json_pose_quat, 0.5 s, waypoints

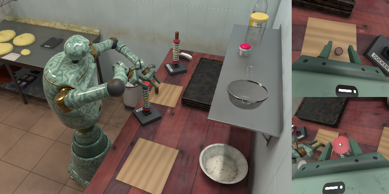R 465 65 1119, 71 20 -68, 21 -98 -7, 54. L 533 312 911, 65 -28 -71, -39 -92 0, 51. Base. Camera 614 -1205 2120, -9 75 -66, 100 8 -4
{"right": {"position": [0.465, 0.065, 1.119], "rotation": [0.075, -0.913, -0.081, -0.393], "gripper": 0.054}, "left": {"position": [0.533, 0.312, 0.911], "rotation": [0.078, 0.906, -0.186, 0.372], "gripper": 0.051}, "base": [0.000, 0.000, 0.000]}

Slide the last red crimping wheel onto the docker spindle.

{"right": {"position": [0.465, 0.068, 1.108], "rotation": [0.047, -0.917, -0.093, -0.385], "gripper": 0.051}}
